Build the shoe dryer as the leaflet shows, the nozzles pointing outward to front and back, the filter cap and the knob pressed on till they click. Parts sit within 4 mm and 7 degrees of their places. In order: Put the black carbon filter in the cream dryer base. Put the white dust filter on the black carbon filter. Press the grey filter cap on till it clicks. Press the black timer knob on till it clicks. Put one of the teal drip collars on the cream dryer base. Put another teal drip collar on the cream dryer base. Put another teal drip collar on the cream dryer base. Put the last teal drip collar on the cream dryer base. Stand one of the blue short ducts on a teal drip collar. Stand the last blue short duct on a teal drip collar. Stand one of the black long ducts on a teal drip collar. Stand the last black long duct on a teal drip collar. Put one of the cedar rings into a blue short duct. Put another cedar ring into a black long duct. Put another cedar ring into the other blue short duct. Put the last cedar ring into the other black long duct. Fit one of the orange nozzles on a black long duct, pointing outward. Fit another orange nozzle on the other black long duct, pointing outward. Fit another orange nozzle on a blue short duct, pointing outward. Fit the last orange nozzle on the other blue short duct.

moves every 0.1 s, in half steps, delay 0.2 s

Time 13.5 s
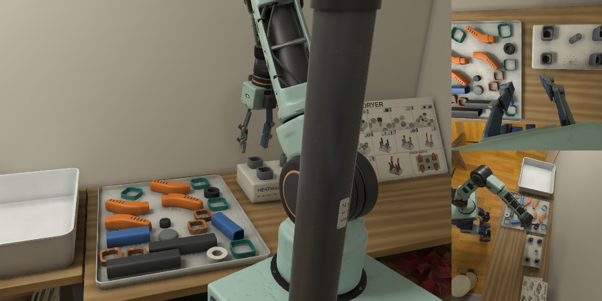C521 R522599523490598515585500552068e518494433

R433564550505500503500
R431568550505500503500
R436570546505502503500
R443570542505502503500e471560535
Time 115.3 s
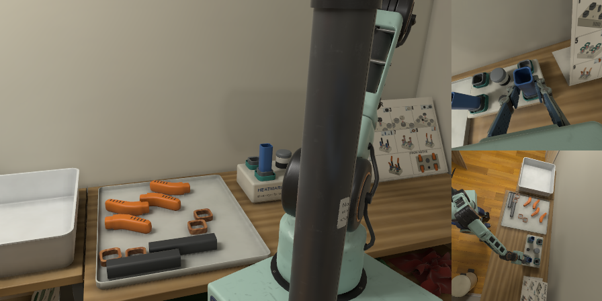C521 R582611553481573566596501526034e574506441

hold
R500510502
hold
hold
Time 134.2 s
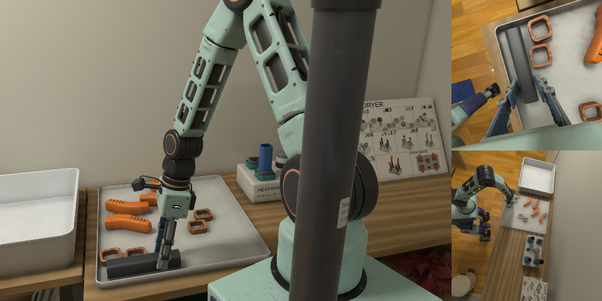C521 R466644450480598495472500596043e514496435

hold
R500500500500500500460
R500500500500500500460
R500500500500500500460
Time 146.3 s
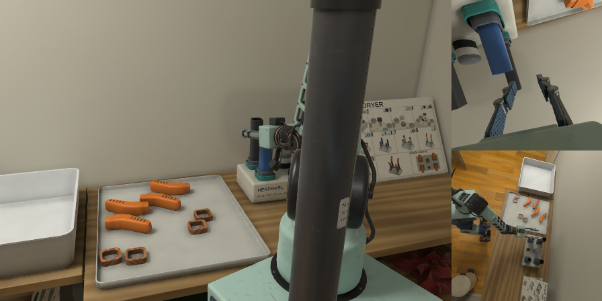C521 R524596542460524589409496460054e555501444

R415484444484464497500
R421490448483464493500
R423496448484466489500
R427504447484468487513
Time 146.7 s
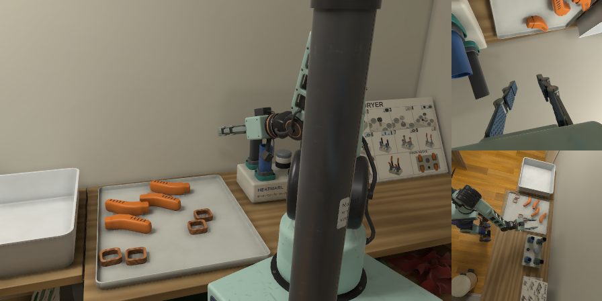C521 R506591529440533573422492438054e553493435

R432508444483470484500
R436512442483470480500
R440518441486470479500
R444524442486472477500
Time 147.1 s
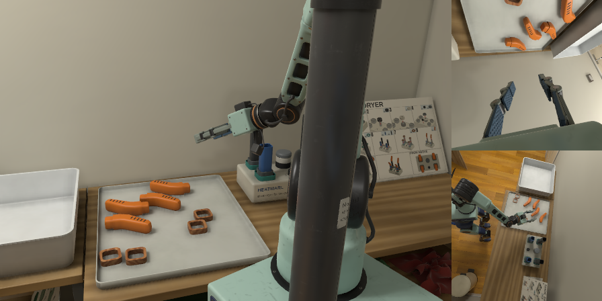C521 R490592518430548552437491423067e549489429

R446528442489474475500
R447528440491472476500
R449532439491472476500
R451536437493472474500
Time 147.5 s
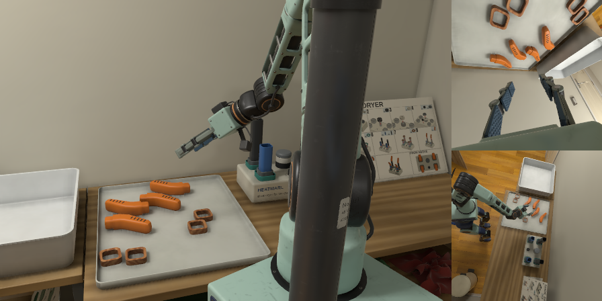C521 R478597505431565532453493412067e543486427

R454536436495472475500
R454538436497472475500
R456540436496472477500
R458540435496472477500
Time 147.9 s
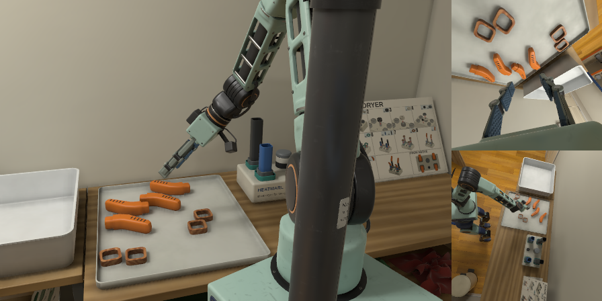C521 R467605491439578515471496404067e534486426

R460540433499470475500
R462542433501470476500
R465544432502470478500
R466544434502470478500
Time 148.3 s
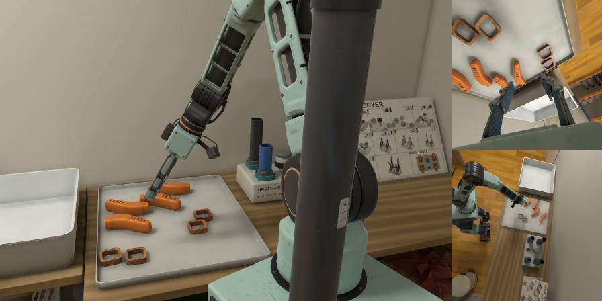C521 R458614477453588502492498400067e524487425

R472546437504470478500
R473548440504472478500
R481548453505478485500
R488548469504484489500
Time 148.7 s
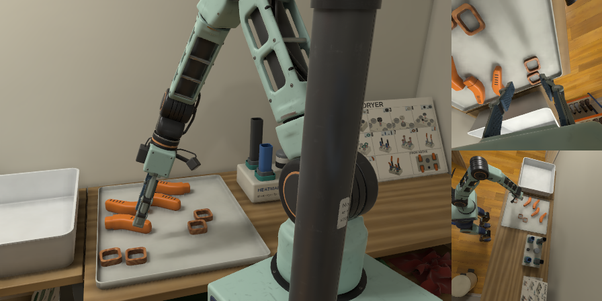C521 R451624463468595495515500401067e511490424

R495538485
R499526496
R502514500
hold
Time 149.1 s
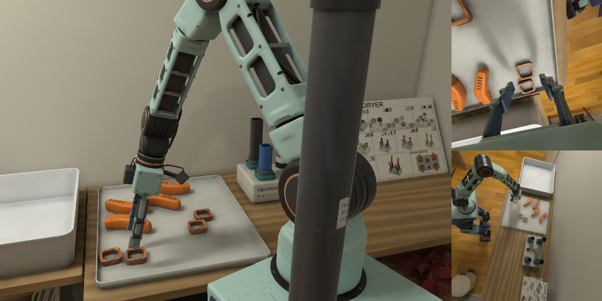C521 R448633457476597494524500403067e502494424

hold
hold
hold
R500518500
R500534500498500500500
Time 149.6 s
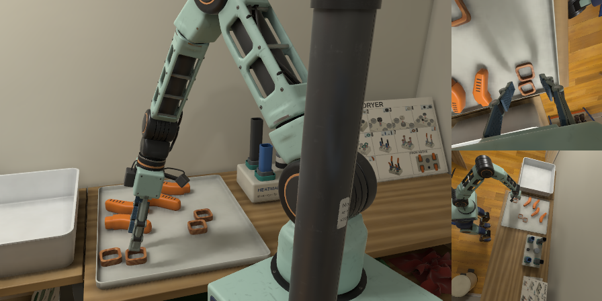C521 R449634458475597494524500403067e502495425

R500542500
R500540500
R500534500
R500524502
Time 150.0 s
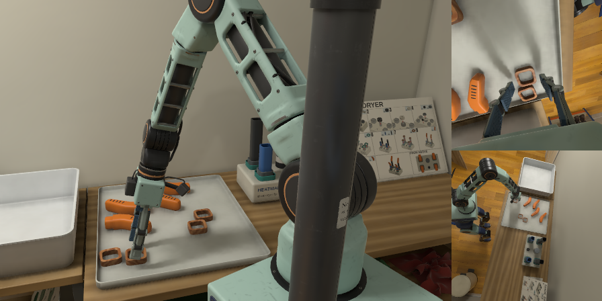C521 R449641458476597493524499403067e500499429

hold
R500502500
hold
R500500500500500500460
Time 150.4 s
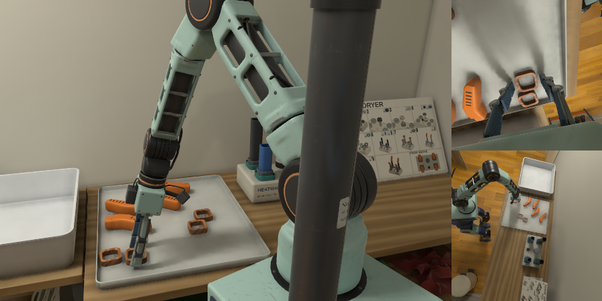C521 R449645458476597493524499403067e498502432

R500500500500500500460
R500500500500500500460
R500500500500500500460
R500500500500500500490
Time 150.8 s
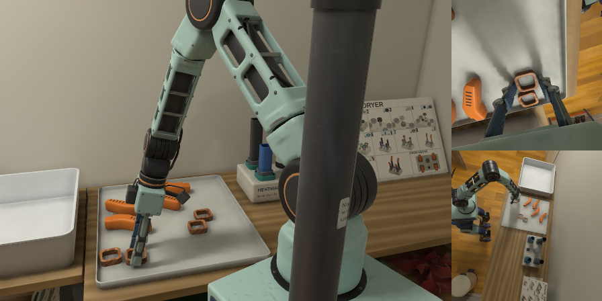C521 R449645458476597493524500403050e499502432

R500500500500500500490
R500500500500500500490
hold
hold
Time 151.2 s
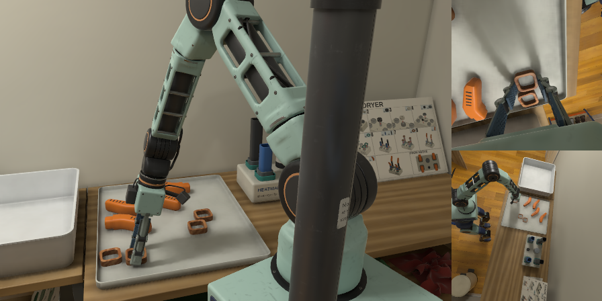C521 R449645458476597493524500403049e499502432

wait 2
R504480503
R509458508
R527442526
R546440546e549468491
R560446559
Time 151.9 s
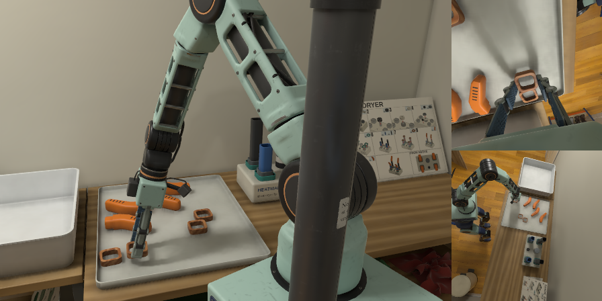C521 R449641459475597494524500403049e500499430

R566450566
R570454569500498500500
R570460569
R570462569
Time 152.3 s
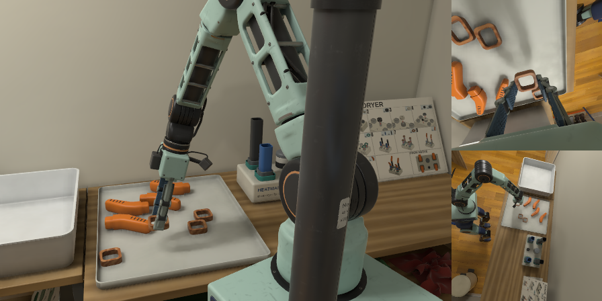C521 R461629470475597494524500403049e511493429

R570462571
R571462571
R571462571500498500500
R570462569
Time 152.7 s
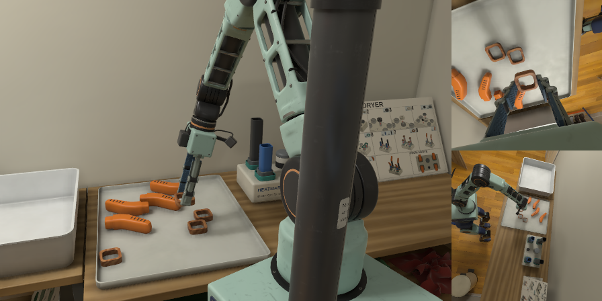C521 R477620485475597493525500403049e519492431

R572462569
R572462569
R570462571
R570464569
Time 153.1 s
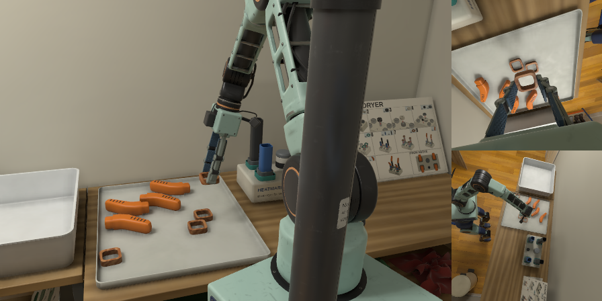C521 R495610502475597493526499403049e525493435

R570464569500498500500
R570462571
R571462571
R572464569
